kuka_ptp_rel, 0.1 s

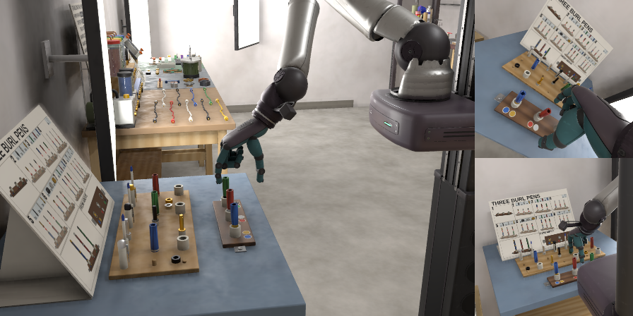R joints 47 62 57 128 41 -44 -74, 476 47 112, 3 2 -100, 100 8 3, 54, tips 15 -2 124, 15 91 125, 6 43 75, -10 40 66, -21 39 59. Torso joints 818. Base. Camera 542 1093 514, -6 -95 -32, -100 7 -1

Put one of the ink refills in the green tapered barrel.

PTP_REL {A1 0.44, A2 -1.84, A3 -0.06, A4 -2.08, A5 3.13, A6 3.05, A7 -2.81}
GRIP(38.9)
SET_thumb({thumb_x 0.0, thumb_y 4.2, thumb_z 0.3})
SET_index({index_x -0.2, index_y -7.8, index_z 0.0})
